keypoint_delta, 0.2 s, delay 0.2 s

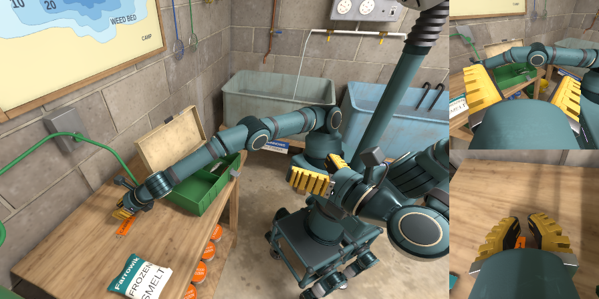R -363 602 438, -80 61 0, -1 0 100, 15. L 174 308 331, -53 7 85, 84 19 51, 87. Camera 639, -1 62 78, 100 1 0

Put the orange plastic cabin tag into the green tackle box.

R491524502499500503499500494 L500500500504501502496499498
